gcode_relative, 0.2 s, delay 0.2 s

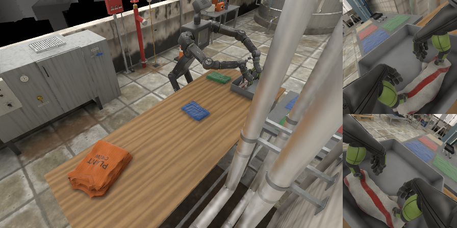R 621 15 67, -20 16 -97, 97 20 -16, 33, tips 15 22 124, 21 70 125, 4 70 125, -13 71 121, -28 73 109. L 626 142 70, -22 -14 -97, -94 31 17, 32, tips 15 -23 124, 21 -70 125, 4 -70 125, -13 -70 122, -27 -72 109. Base. Camera 1132 -1570 1113, -50 53 -68, 74 67 -4

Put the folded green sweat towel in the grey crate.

T1 G91 G1 X-0.8 Y0.0 Z10.9 A-0.1 B-0.7 C0.0 S33.2
T2 G91 G1 X-1.3 Y0.0 Z10.9 A0.0 B-0.9 C0.0 S32.7
T2 M100 (ring) 0.0 -1.0 0.0
T2 M100 (little) 0.0 -0.9 0.0
